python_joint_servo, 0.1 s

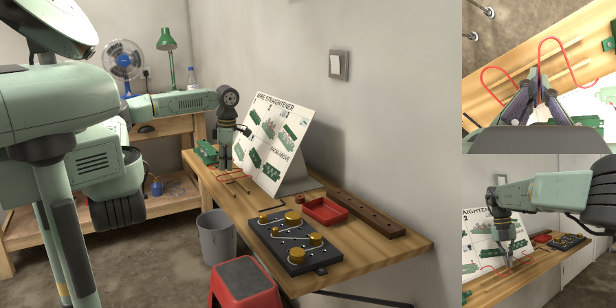R joints -74 107 88 93 75 94 25, 690 250 63, -5 6 -100, 70 72 1, 3. Torso joints 569. Base. Camera 32 -711 536, 54 76 -35, 80 -60 -6
arm.servo_j([-1.300, 1.872, 1.545, 1.630, 1.307, 1.648, 0.437])
arm.gripper.move(0.003)
torso.move(0.569)
base.move(0.000, 0.000, 0.000)

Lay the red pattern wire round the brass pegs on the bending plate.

arm.servo_j([-1.322, 1.899, 1.493, 1.680, 1.279, 1.675, 0.510])
arm.gripper.move(0.000)
